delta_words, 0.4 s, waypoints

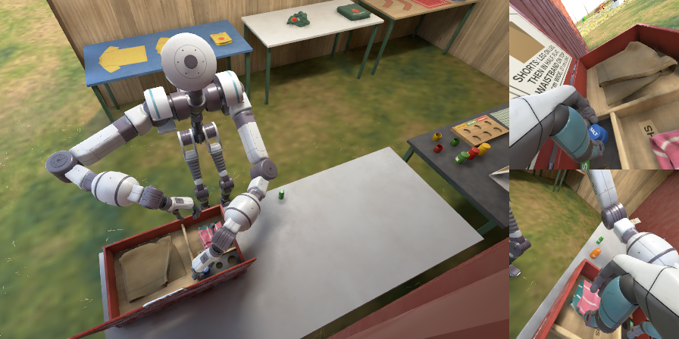R -332 1188 640, 2 99 -12, 93 2 37, 39, tips 21 29 153, 30 88 155, 6 88 154. L -234 1291 415, 0 100 1, 79 -1 61, 37, tips 21 -29 153, 29 -87 155, 6 -86 154. Base. Camera 1369, 0 78 62, 100 0 0

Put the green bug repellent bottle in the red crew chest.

R right 0 close 1t500500500i500499500m500500500 L right 11 up 68 away 17 tipaway 0 open 1t500500500i500500500m500500500 B500500500
